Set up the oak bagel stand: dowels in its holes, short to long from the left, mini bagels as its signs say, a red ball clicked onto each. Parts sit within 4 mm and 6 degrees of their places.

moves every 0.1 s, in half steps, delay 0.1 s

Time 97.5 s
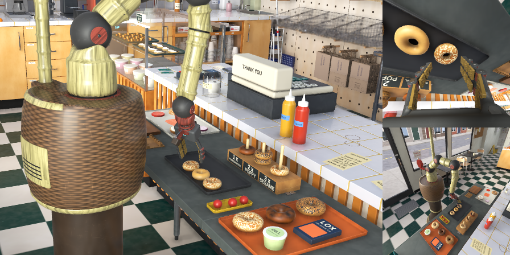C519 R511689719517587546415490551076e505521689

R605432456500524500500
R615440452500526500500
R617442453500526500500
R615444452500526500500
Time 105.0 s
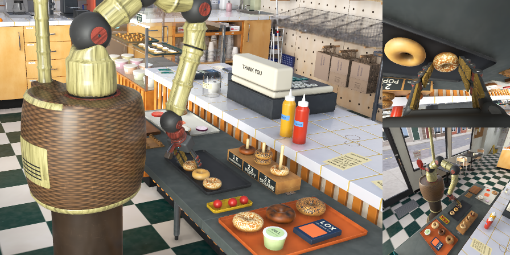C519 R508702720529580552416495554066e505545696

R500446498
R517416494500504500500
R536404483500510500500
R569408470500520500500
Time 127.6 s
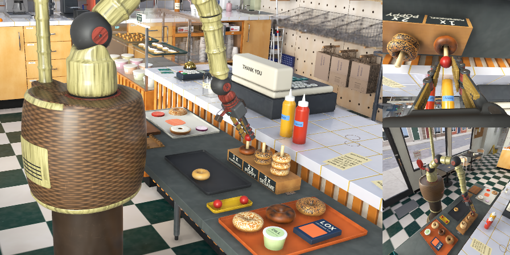C519 R568676741548582531445500584030e503521697

R498504496
R496514496
R496518496
R496516496
hold
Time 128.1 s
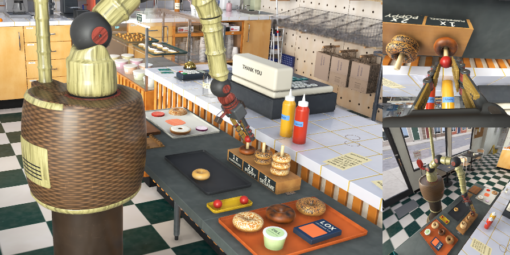C519 R568678741549581532445500584030e504523697

hold
hold
R496510496
R496508498500500502510
R496504498500500502506
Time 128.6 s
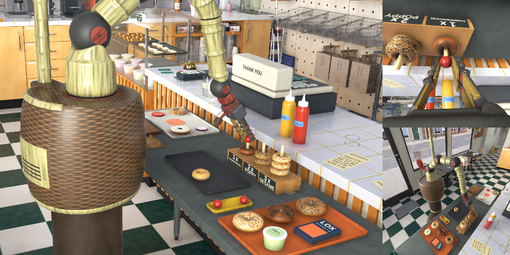C519 R568678741549581532445501584030e504523697

R496502498500500502514
hold
hold
hold
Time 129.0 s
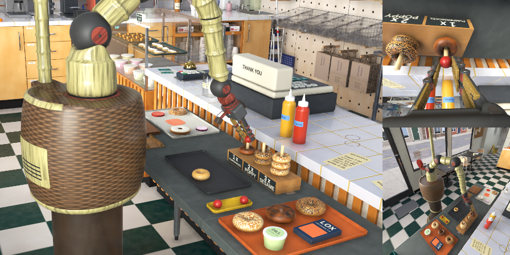C519 R568678741548582531445500584032e504523697

hold
hold
R496492496
R487476487
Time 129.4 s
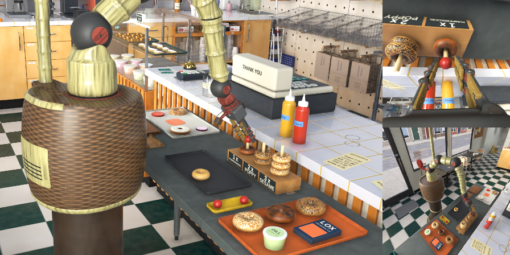C519 R567678741548582532445500584044e504523697

R477460472500500500495
R470458437500502500500
R471472401500504500500
R478494373500506500500
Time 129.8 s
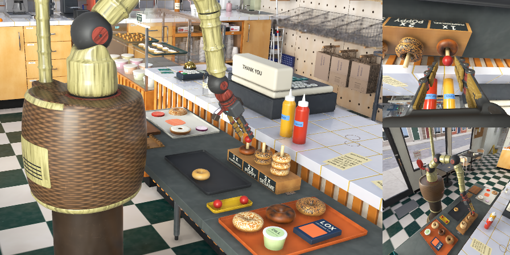C519 R564673735548582531445500584044e502516693

R487510362500506500500
R491520361500506500500
R493520365500506500500
R489524364500508500500
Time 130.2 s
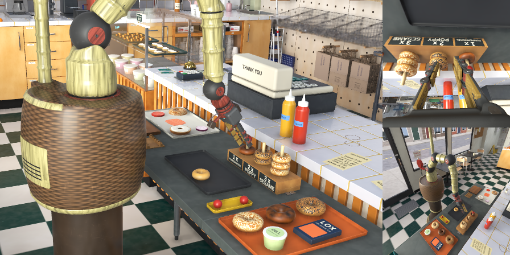C519 R560673708549582530448500586039e507514679

R487526364498508500500
R487528364498506500500
R486528366500506500500
R488530370500506500500
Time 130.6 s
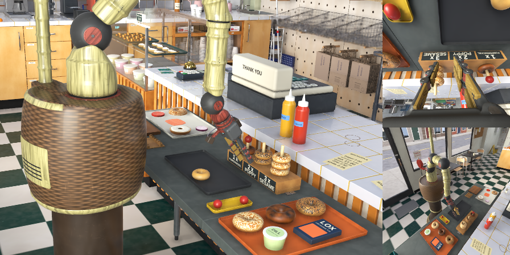C519 R558680677550582528452499588039e516520653

R489530378498506498500
R490526397498506498500
R490520419
R493512443498504500500
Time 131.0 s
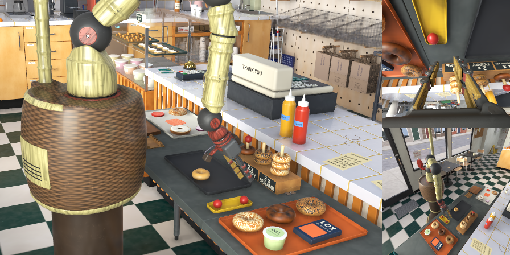C519 R556686656552581527455499590039e519525638

R493508463
R496502484
Re523504494
R498496500
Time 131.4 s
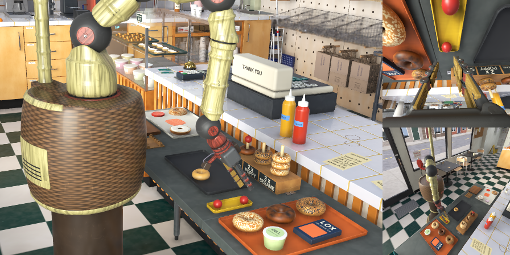C519 R555688647552582525457500590039e519527630

Re516504499
hold
hold
R496518502500504500500
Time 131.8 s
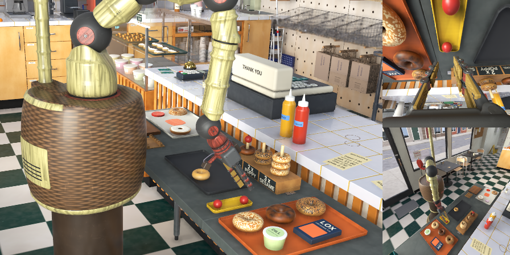C519 R556688647552582525457500590039e521527630

R493538505500508500500
R493550505500508500500
R498544504
R496536500
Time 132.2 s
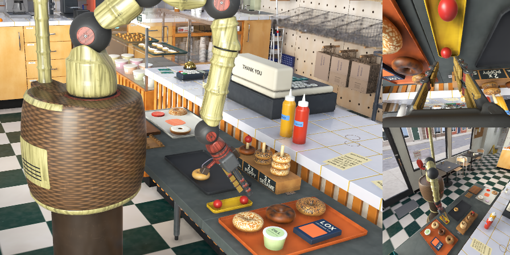C519 R555696648553582523461500592039e524537632

R494526499
R496514500
hold
hold
